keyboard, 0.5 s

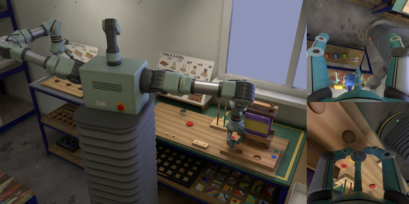R 408 1036 1327, -1 100 -1, -97 -1 23, 34, tips 0 -24 146, 23 13 146, -21 12 146. L -562 690 1645, 0 100 0, 99 0 17, 142, tips 0 82 147, 71 -41 147, -71 -41 147. Base. Camera 1131, -1 50 86, 100 3 0

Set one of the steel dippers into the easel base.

R> d20 f9 s11 x15
